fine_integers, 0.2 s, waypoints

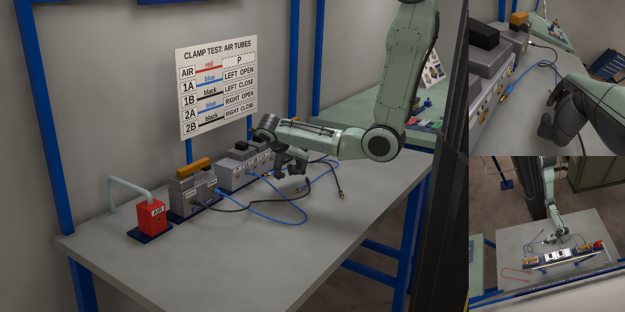R 354 -283 36, 10 -12 -99, -78 -62 0, 9, tips 22 37 128, 24 76 130, 8 53 89, -13 48 80. Base. Camera 407 1104 689, 9 -92 -38, -100 -8 -2
35414,-28336,3617,27625,-13363,2151,860,2224,3654,12833,2355,7596,13012,809,5252,8936,-1320,4820,7960,0,0,0

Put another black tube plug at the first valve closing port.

32366,-29817,4008,26588,-15150,2080,843,2224,3665,12925,2356,7588,13105,807,5262,8957,-1323,4820,7971,3,0,1
